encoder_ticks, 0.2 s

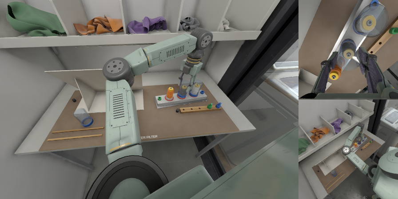R joints 5 105 79 88 75 101 -23, 567 -415 931, 0 0 -100, -95 -30 0, 53. Torso joints 578. Base. Head -24 47. Camera 228 -32 1307, 62 -28 -73, -41 -91 0
2102,3245,2946,3047,2900,3201,1785,53,578,0,0,2048,1774,2583

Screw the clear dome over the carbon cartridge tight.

2107,3242,2947,3046,2903,3200,2095,47,577,0,0,2048,1774,2583
